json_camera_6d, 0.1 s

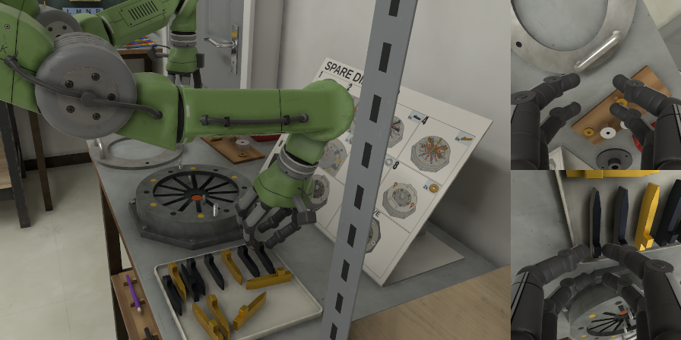R 7 109 757, -34 75 57, -88 -4 -47, 13, tips 18 -14 146, 18 14 147, -18 14 147, -18 -14 147. L -176 -156 1106, -6 89 44, 23 -42 88, 34, tips 18 25 147, 18 -25 147, -18 -25 147, -18 25 147. Base. Camera 472, 6 -89 -44
{"right": {"position": [0.007, 0.109, 0.757], "rotation": [0.330, 0.660, -0.675, -0.880, -0.044, -0.473], "gripper": 0.013, "thumb": [0.018, -0.014, 0.146], "index": [0.018, 0.014, 0.147], "middle": [-0.018, 0.014, 0.147], "ring": [-0.018, -0.014, 0.147]}, "left": {"position": [-0.176, -0.156, 1.106], "rotation": [-0.971, -0.155, 0.180, 0.230, -0.420, 0.878], "gripper": 0.034, "thumb": [0.018, 0.025, 0.147], "index": [0.018, -0.025, 0.147], "middle": [-0.018, -0.025, 0.147], "ring": [-0.018, 0.025, 0.147]}, "base": [0.000, 0.000, 0.000]}

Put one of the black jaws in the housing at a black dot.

{"right": {"position": [0.008, 0.109, 0.757], "rotation": [0.330, 0.660, -0.675, -0.880, -0.042, -0.473], "gripper": 0.013, "thumb": [0.018, -0.014, 0.147], "index": [0.018, 0.014, 0.147], "middle": [-0.018, 0.014, 0.147], "ring": [-0.018, -0.015, 0.147]}, "left": {"position": [-0.176, -0.157, 1.106], "rotation": [-0.971, -0.155, 0.180, 0.230, -0.420, 0.878], "gripper": 0.034, "thumb": [0.018, 0.025, 0.147], "index": [0.018, -0.025, 0.147], "middle": [-0.018, -0.026, 0.146], "ring": [-0.018, 0.025, 0.146]}, "base": [0.000, 0.000, 0.000]}
